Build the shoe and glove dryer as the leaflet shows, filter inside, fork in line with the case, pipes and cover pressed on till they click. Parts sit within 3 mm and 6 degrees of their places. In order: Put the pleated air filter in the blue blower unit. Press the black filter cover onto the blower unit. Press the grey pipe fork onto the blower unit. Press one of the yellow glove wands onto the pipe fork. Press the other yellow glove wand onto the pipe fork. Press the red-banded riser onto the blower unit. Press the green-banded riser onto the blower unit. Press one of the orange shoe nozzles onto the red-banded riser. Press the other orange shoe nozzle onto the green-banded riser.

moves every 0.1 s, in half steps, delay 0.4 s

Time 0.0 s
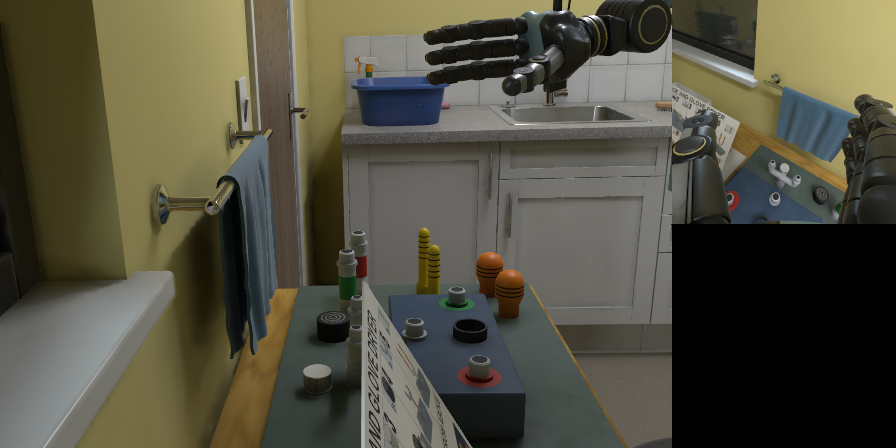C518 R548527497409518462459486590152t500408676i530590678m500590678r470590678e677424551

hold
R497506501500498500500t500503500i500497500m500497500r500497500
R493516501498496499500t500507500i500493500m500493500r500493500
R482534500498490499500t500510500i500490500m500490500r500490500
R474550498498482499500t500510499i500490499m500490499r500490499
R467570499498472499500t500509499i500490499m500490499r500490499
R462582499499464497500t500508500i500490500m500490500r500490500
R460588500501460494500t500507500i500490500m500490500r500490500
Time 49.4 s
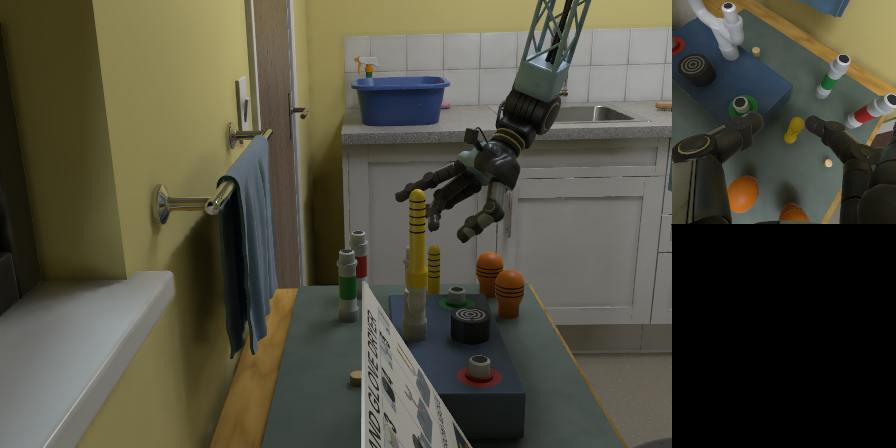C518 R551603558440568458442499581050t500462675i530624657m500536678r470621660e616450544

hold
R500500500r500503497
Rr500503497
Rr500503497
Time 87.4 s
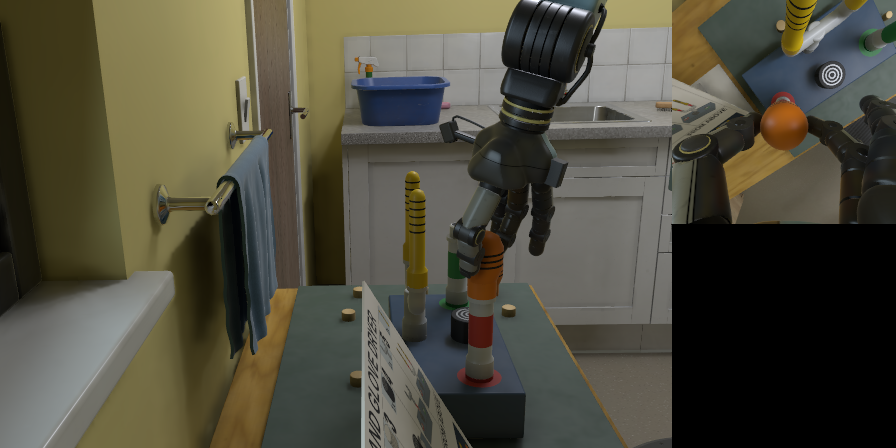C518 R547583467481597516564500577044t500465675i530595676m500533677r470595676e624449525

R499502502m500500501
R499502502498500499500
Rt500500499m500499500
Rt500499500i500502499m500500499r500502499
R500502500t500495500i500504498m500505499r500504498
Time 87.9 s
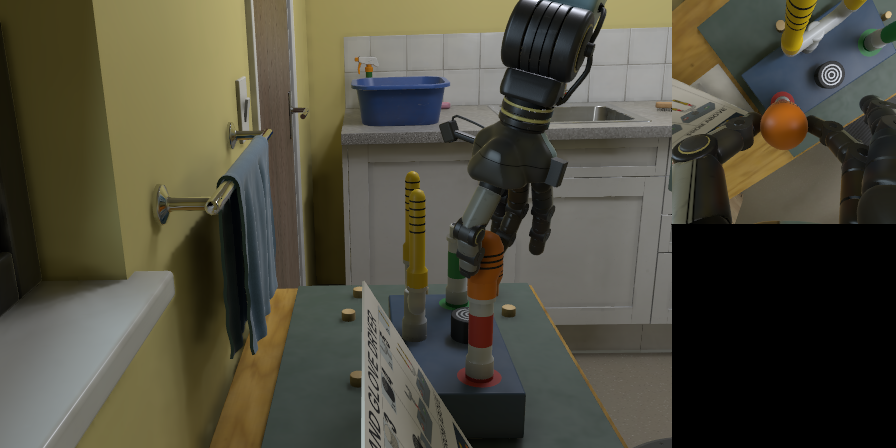C518 R547583467481597516564499577047t500463675i530595676m500534678r470595676e624449525

Rt500490501i500515492m500510500r500516492
R500500500t500495501i500517490m500504500r500519489
R501492498t500496501i500516490m500503500r500519488
R504480497t500496500i500514490m500504500r500514490
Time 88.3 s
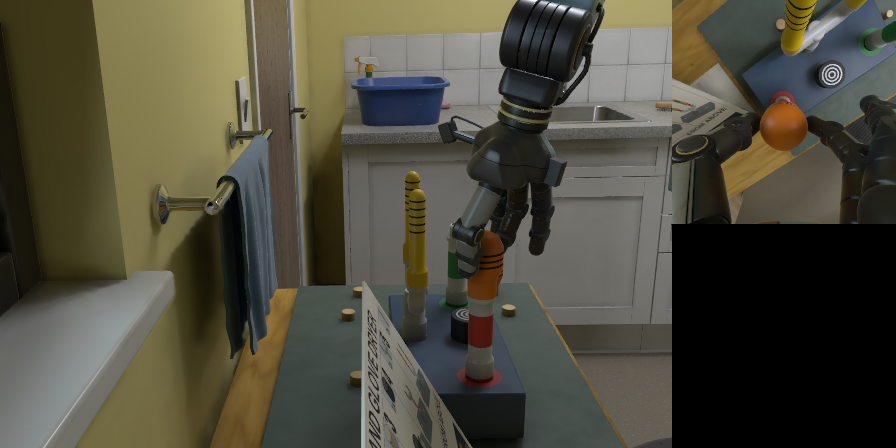C518 R547583467482597516564500577050t500462675i530596676m500535678r470596675e624449525

R506460496t500492500i500511492m500508500r500509493
R510438498t500491500i500508494m500509500r500505496
R514422516499500497500t500494500i500505496r500502498
R517418542497502496500r500503497e551460541
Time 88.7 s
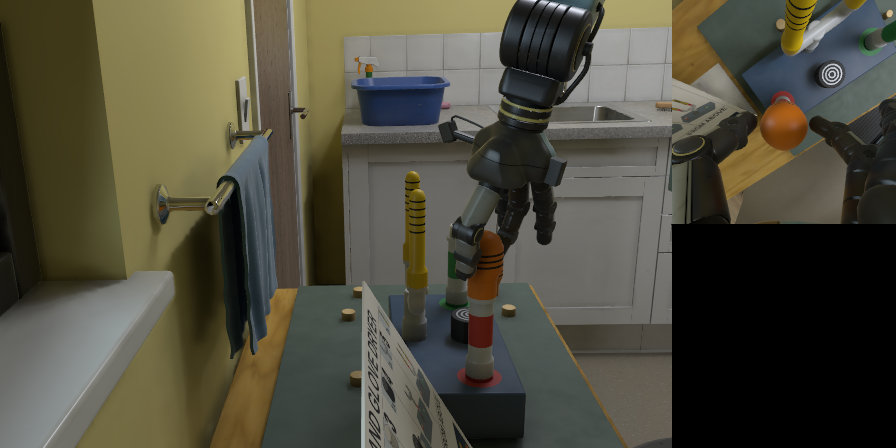C518 R547583467482597516564500577063t500455676i530614665m500541678r470617664e624449525

R520444575497506496500e554458548
R526478596499512497500r500503497
R533516604501518498500r500504496
R536538601504520502500
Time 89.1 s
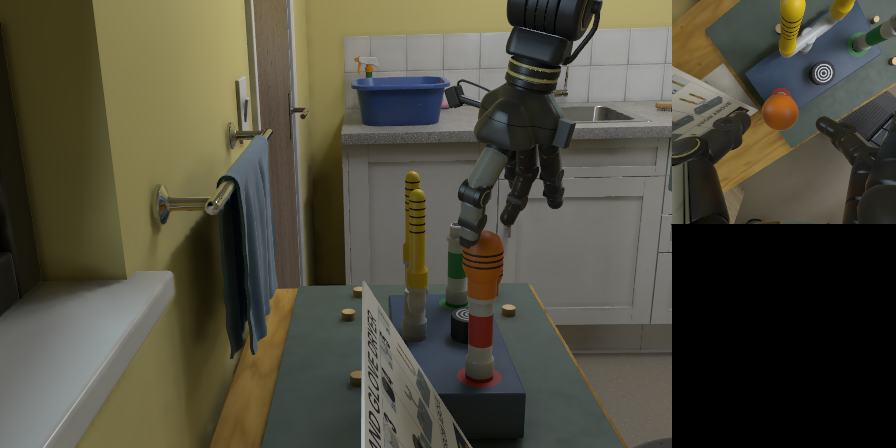C518 R549570468482597515564500577079t500448676i530624657m500550678r470622659e629444529

R543552593507522504500
R544558587508524506500
R544564582510524507500
R545566583513524506500
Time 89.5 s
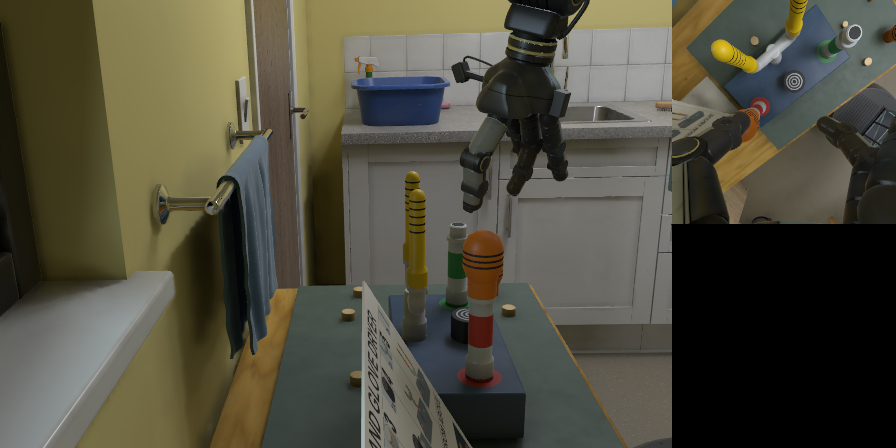C518 R555567487484598516571500570080t500447675i530625657m500551678r470622660e639437538

R547568580514524507500
R546570577516526508500
R545570576518524509500
R542572577521524508500
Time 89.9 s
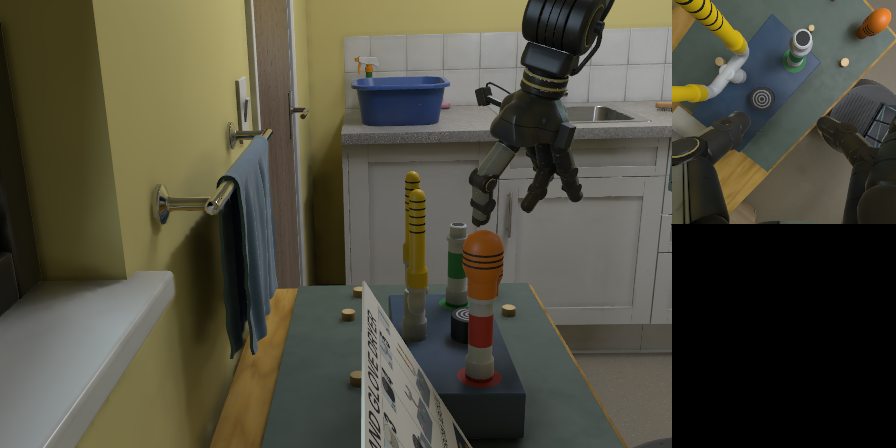C518 R564579505483596523581500558080t500447675i530625657m500551678r470622660e644435540

R536572579522522509500
R534572580524522510500
R530570582527520509500e451546433
R524570586529518508500
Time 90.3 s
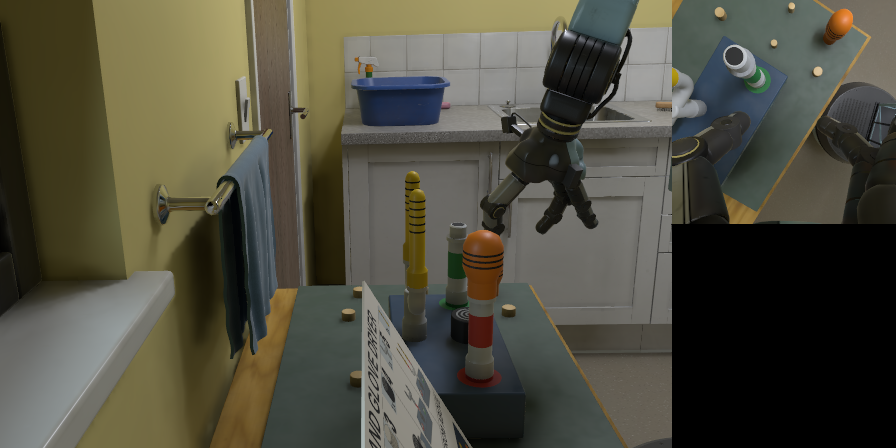C518 R573593521483592536590500543080t500447675i530625657m500551678r470622660e642436536

R516566589531516509500
R508562591533512510500
R497554590532508507500
R488546586530504506500
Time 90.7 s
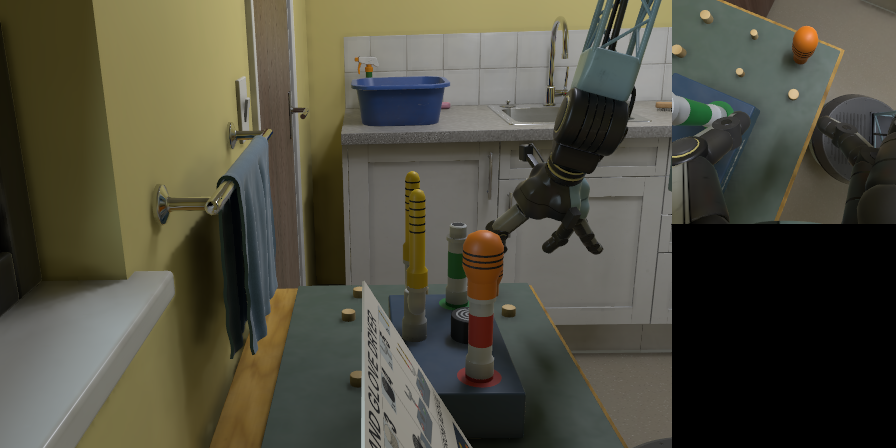C518 R579607538484583553596500529080t500447675i530625657m500551678r470622660e633443526

R482534572524500505500
R482524558518496505500
R485514539512496504500
R487510525507498504500
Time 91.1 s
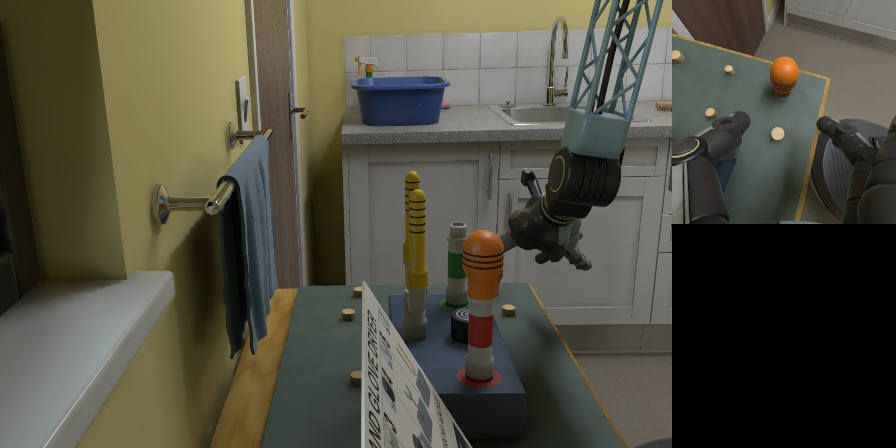C518 R580619557485569571598500521080t500447675i530625657m500551678r470622660e621457512

R493504510
hold
hold
R499510515t500503500m500497500r500503497
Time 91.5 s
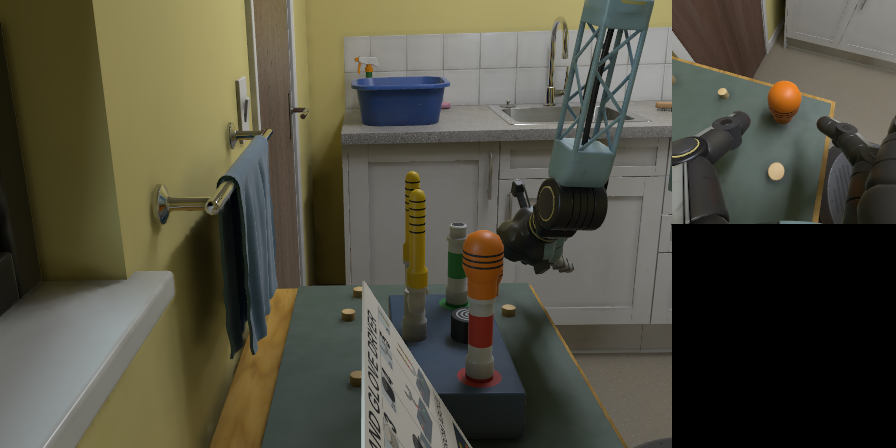C518 R577623568482560578597500522080t500447675i530625657m500551678r470622660e613468505

R497520528501500498500t500505500m500495500
R496528538
R494528539t500505500m500495500
R495526536502498501500t500505500m500495500
R494520530t500505500m500495500
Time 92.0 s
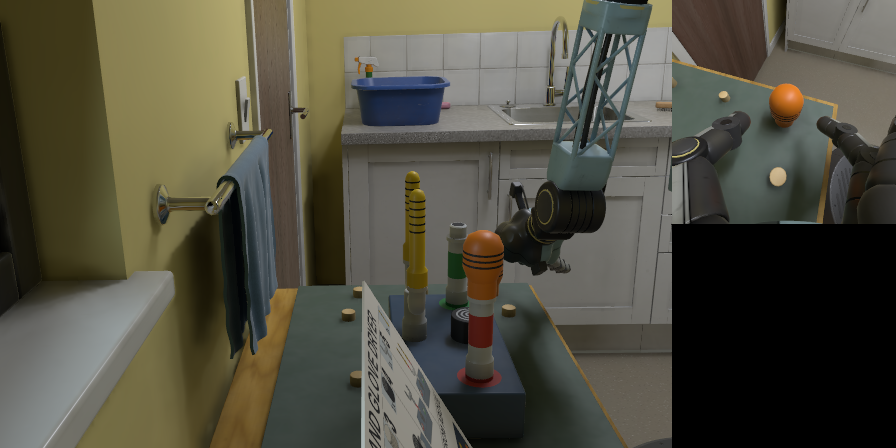C518 R577624569482560578597500522080t500447675i530625657m500550678r470622660e611470504

R497514519t500505500m500495500
R498508513t500505500m500495500
R499506506t500505500m500495500
Rt500505500m500495500
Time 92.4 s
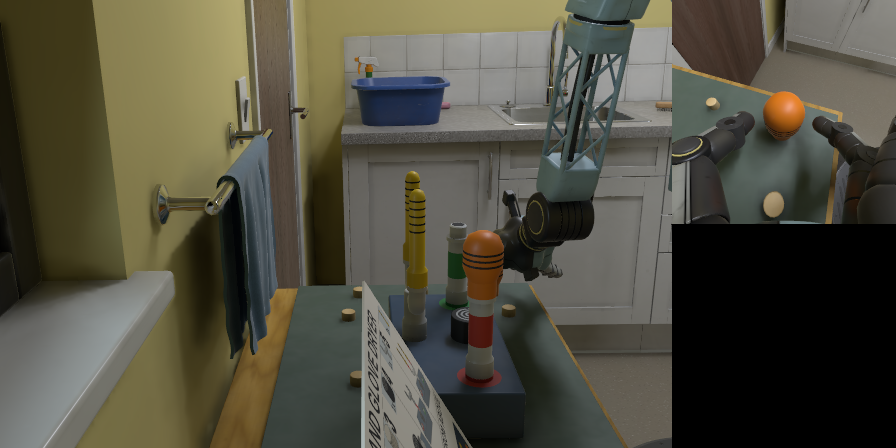C518 R576630577482559579597500522068t500453676i530625657m500545678r470621661e606476504

Rt500505500m500495500
Rt500505500m500495500
Rt500505500m500495500
Rt500501500m500499500
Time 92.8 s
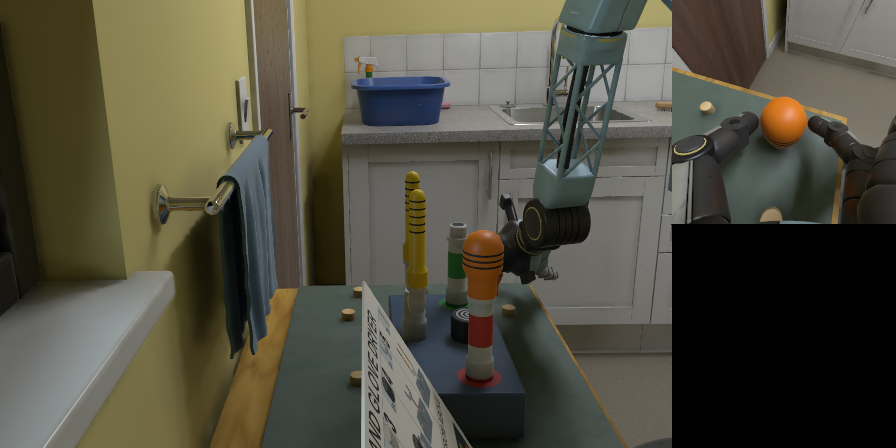C518 R575632580481559579597500523057t500458676i530625657m500539678r470621661e604479504

Rt500511497i500498502m500482495r500502498
R499496502t500522493i500494505m500466487r500498501
R499488502t500530489i500491508m500455480r500495504
R500474500i500492507m500457481r500494505
R499460497t500530490i500492506m500456481r500495503e527462509
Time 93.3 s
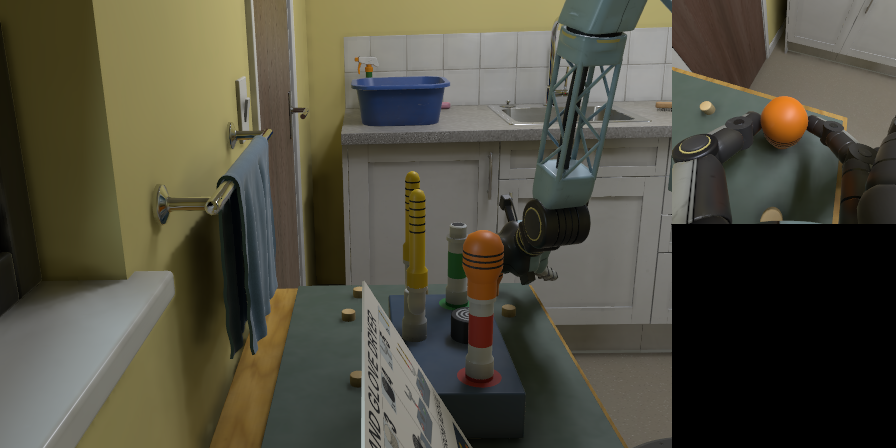C518 R575632580481559579597500523049t500463676i530625657m500535678r470621661e604479504

R494444486500496500500i500492506r500496502e541446507
R488432470500488500500i500494504r500497502e555436507
R483420453502480501500r500492505
R479416444504474502500
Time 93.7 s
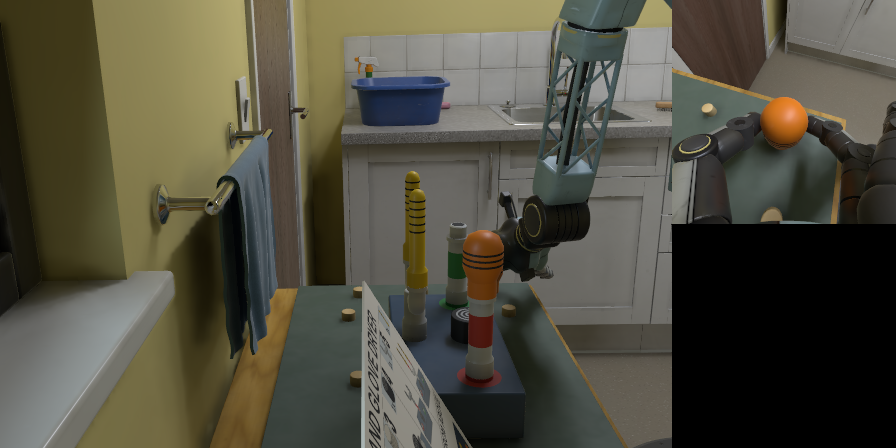C518 R575630580481559579597500523044t500465675i530617664m500532677r470613667e605477505

R472414439504472502500i500502499r500495503
R472414436504472502500r500497501
R470414436504470502500
R469418433504468502500r500497501
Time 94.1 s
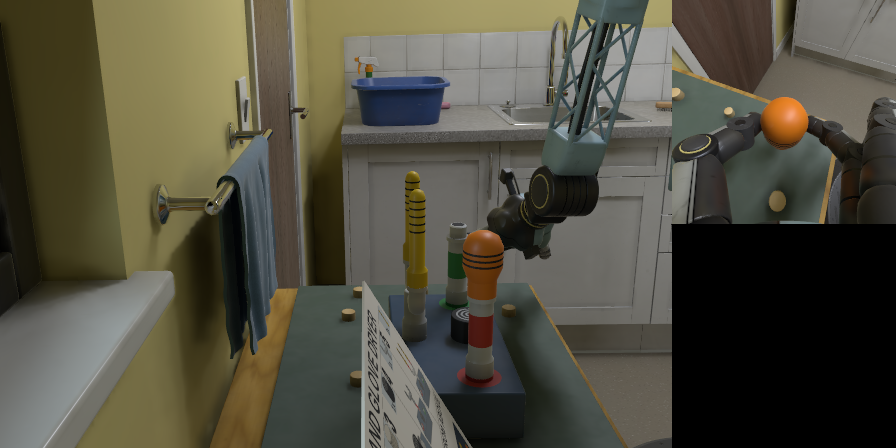C518 R573617575476559577595500530044t500465675i530606672m500532677r470608670e615464507

R467420432502468501500r500495502
R464424428502468501500
R464428428499470502500r500495502
R463436427499470502500
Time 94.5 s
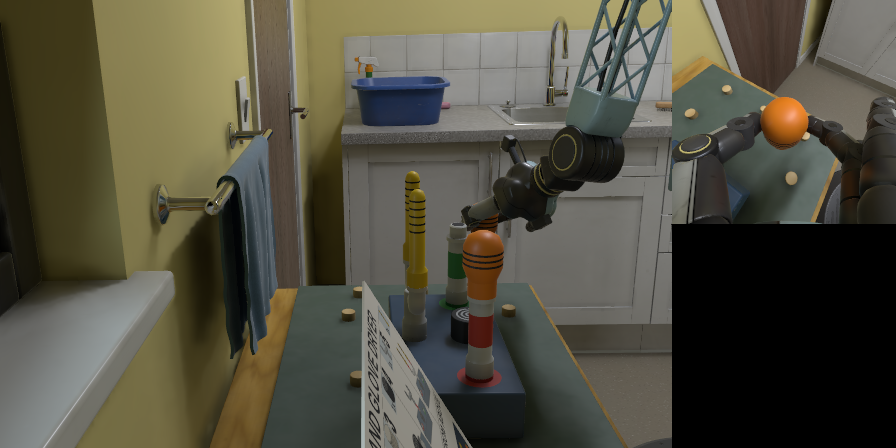C518 R567599562460557572587500549044t500465675i530606672m500532677r470601674e631450511

R463444430498474499500
R467456436498478499500
R472470444496484498500
R477484453496486498500
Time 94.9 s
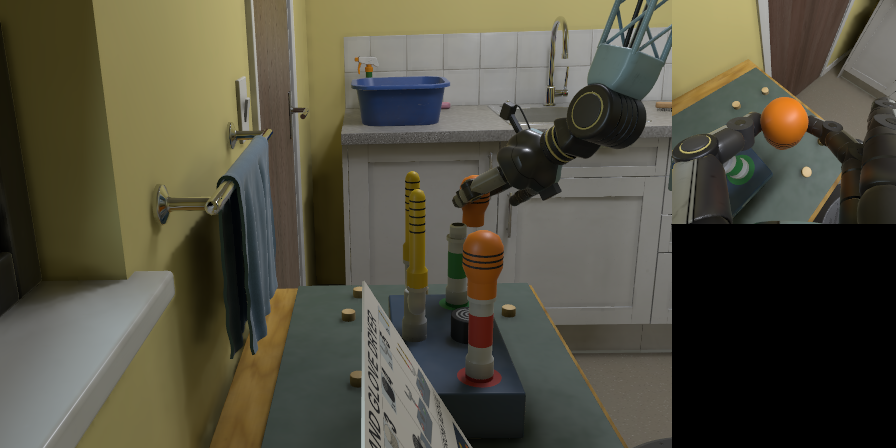C518 R560586550447556563576499565044t500465675i530607671m500532677r470597675e645440517

R482496464
R490506479498494499500
R496508491
hold
